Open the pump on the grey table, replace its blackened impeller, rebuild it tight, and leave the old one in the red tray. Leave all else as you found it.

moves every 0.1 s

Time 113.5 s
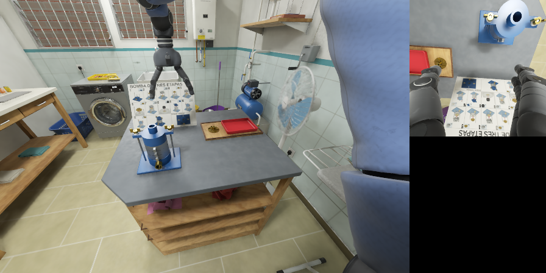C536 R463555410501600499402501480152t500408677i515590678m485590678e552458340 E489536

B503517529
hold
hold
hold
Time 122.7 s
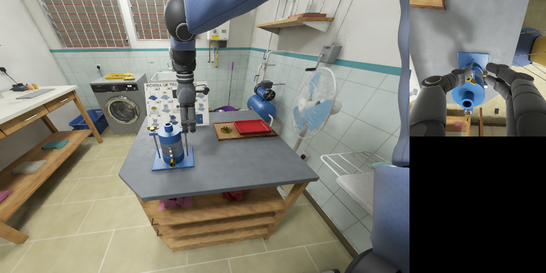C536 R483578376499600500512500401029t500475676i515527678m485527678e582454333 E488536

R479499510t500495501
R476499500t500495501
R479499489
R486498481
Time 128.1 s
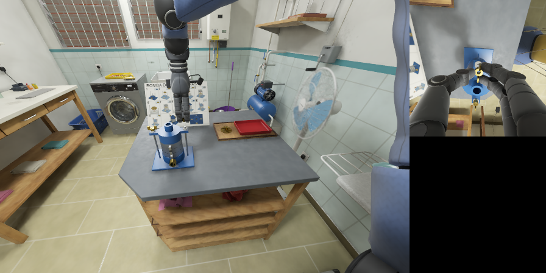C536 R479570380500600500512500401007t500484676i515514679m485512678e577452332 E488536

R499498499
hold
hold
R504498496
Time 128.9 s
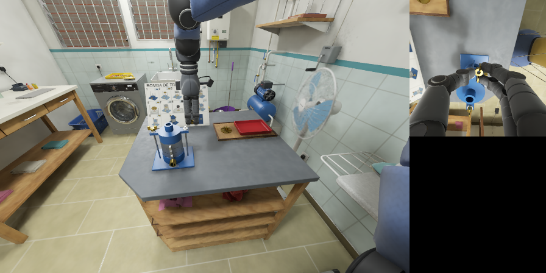C536 R490572375500600501512501401007t500484676i515514679m485512678e587453330 E488536

R535526484
R533532485
R530535484i500493498
R527538485e523518508
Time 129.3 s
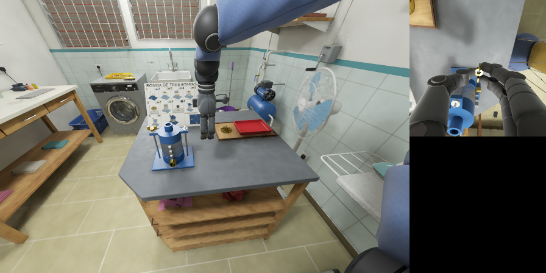C536 R504587368499600500512500401007t500484676i515514679m485512678e602462333 E488536

R525540487t500506498i500492497m500496499e521521511
R522541489t500507497m500495498e524536522
R520543490t500506498m500496499e523540524
R519543491i500493497m500497499e516533518
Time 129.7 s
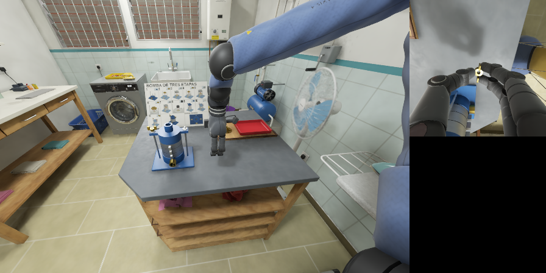C536 R513606364500600500512500401006t500484676i515514679m485511678e611475341 E488536

R516540491
R512533492e512530516
R508527494t500507497m500496498e513533517
R504519498m500497498e508526513
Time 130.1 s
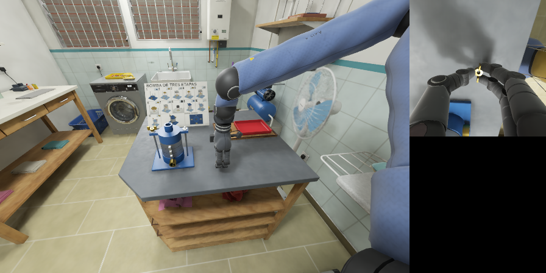C536 R519621362500600500512500401006t500484676i515514678m485511678e616487347 E488536

R501513499t500505498i500494498m500498499
R499508499
R499507498
hold
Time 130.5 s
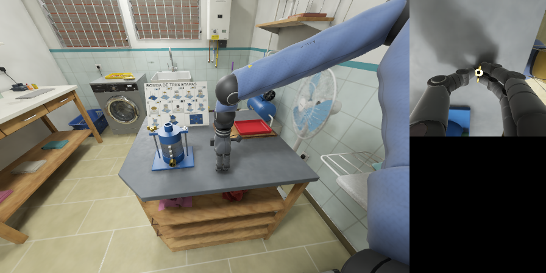C536 R519625361500600500512500401007t500484676i515514678m485512678e616491350 E488536

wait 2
Rt500504498i500495498
R499498499t500501500i500498500m500499500
R499496499t500499500i500501500m500501500
R499495499t500498500i500502500m500502500
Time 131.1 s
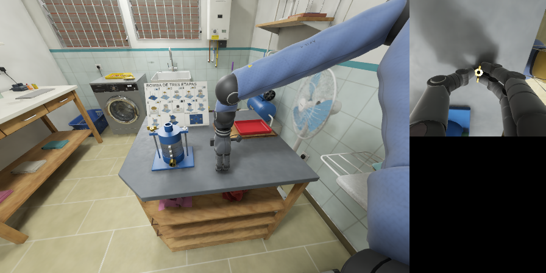C536 R519624361500600500512500401008t500483677i515514679m485512678e616491350 E488536

R499490499t500497500i500503500m500504500
R499483499t500496500i500504500m500505500
R495471499t500489500i500512500m500513500
R489460499t500492500i500510499e497479487
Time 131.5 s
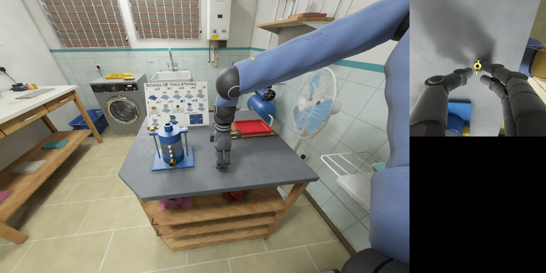C536 R518617361500600500512500401019t500477677i515520679m485518678e617488347 E488536

R482453499e490473486
R476451499e485473487
R473452499e483475489
R472453499e480477490
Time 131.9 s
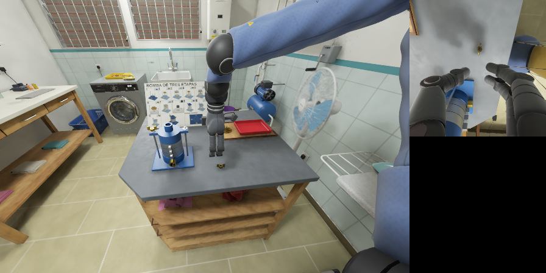C536 R509597362500600500512500401032t500472677i515527678m485527678e611475341 E488536

R469455499e477478492
R465457499e473479494
R461461499e468480496
R457465499e464482498
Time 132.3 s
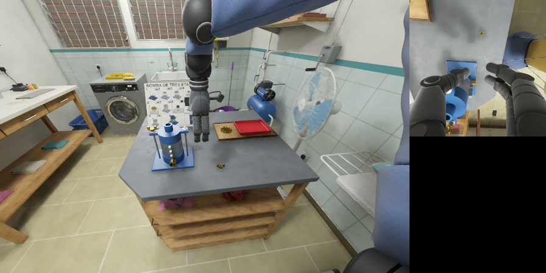C536 R494578362500600500512500401032t500472677i515527678m485527678e599465338 E488536

R454473499e460486501
R450479499500500500500e456490504
R447487500e453494507
R446492499e452497508
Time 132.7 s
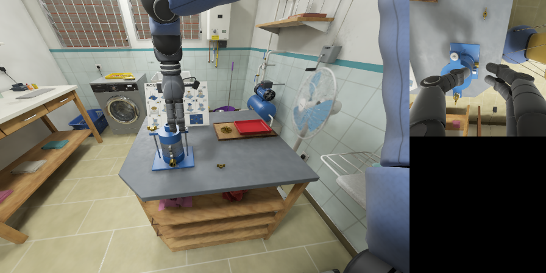C536 R473569362501600500512500401032t500472677i515527678m485527678e579459338 E488536

R447495499e452499507
R449495499e454500505
R455496498e461501504
R465499498e469503504
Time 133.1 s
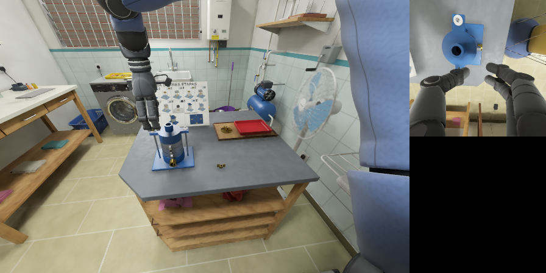C536 R452567362501600500512500401032t500472677i515527678m485527678e559458340 E488536

R479503499e482505505
R490506500e493506505
R497504499
hold
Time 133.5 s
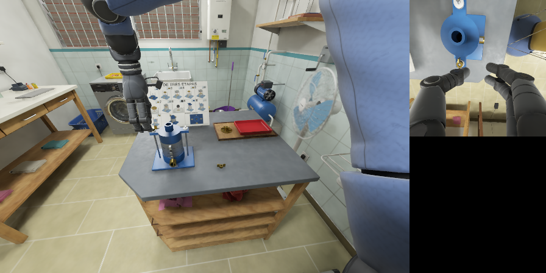C536 R446569362500600500512500401032t500472677i515527678m485527678e553459341 E488536

hold
hold
hold
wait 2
R500504499
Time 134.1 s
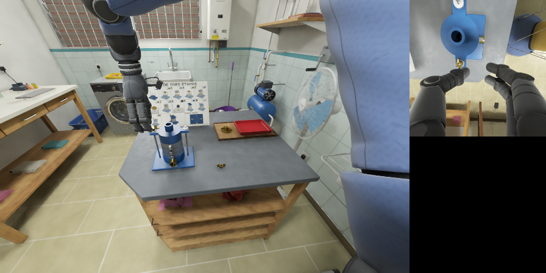C536 R446569362500600500512500401032t500472677i515527678m485527678e554459341 E488536

R500510500
R500517500
R500520499
R499516499
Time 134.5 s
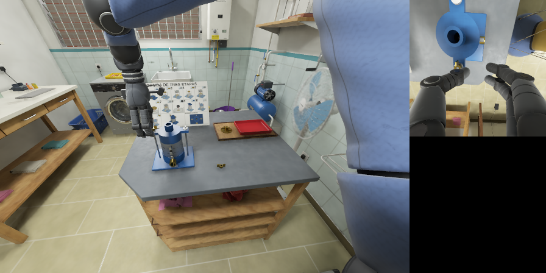C536 R446576363500600500512500401032t500472677i515527678m485527678e553462344 E488536

R500509500
R507504505
R514500511
R510499517t500499500e508501502
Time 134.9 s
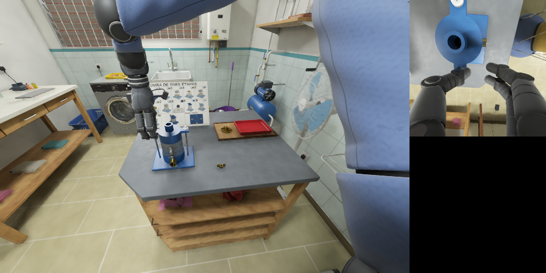C536 R450579365500600500512500401029t500475676i515527678m485527678e556464346 E488536

R502499521t500496501e498501502
R489499519t500495501e487503503
R481499513e481504503
R477499502t500496501e479503501
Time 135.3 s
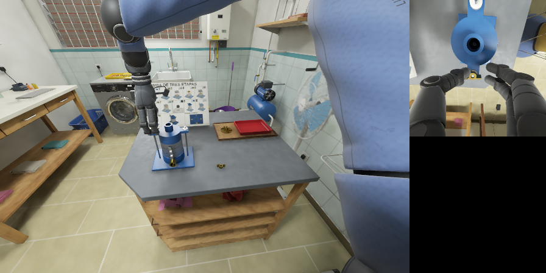C536 R447579373500600500512500401032t500472676i515527678m485527678e551465347 E488536

R478498491t500497501e481502500
R484498482e489500500
R493498477e498499500
R505499478t500502499e508499500
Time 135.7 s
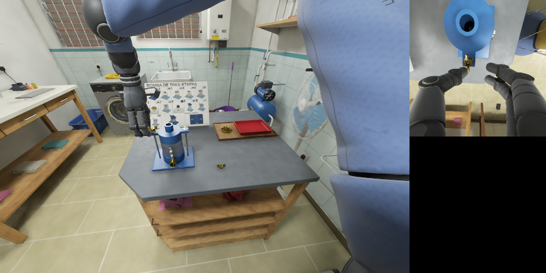C536 R441579367500600500512500401037t500467678i515527678m485527678e547464346 E488536

R514499482t500504499
R520498491t500505499
R524499501t500505499
R521499512
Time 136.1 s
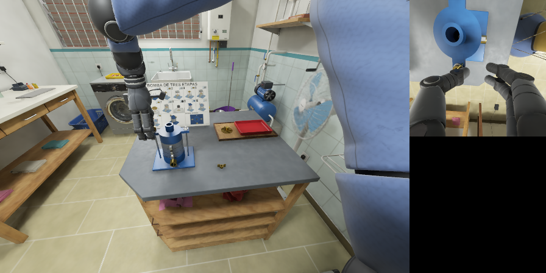C536 R448579364500600501513501401031t500473676i515527678m485527678e555464346 E488536

R512500519
R499500522
R488500520t500496501
R480500512e479502501
